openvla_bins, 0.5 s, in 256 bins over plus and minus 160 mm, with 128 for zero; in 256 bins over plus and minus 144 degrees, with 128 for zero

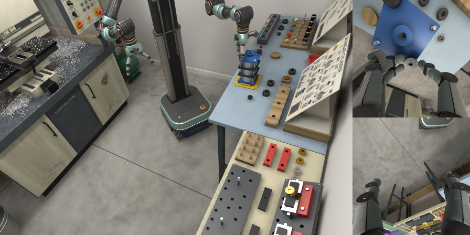R -196 -273 1323, 22 72 66, 89 -42 16, 126, tips 0 -75 146, 12 74 147, -12 74 147. L 364 -348 1346, 15 66 74, -1 75 -66, 28, tips 0 23 145, 12 -22 146, -12 -22 147. Base. Camera 1866, -15 -66 -74

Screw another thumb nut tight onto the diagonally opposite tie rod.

128 128 128 128 128 128 255 128 128 128 128 128 128 128 128 128 128 128 128 128 128 128 11 128 121 127 128 134 127 128 135 127 128 128 128
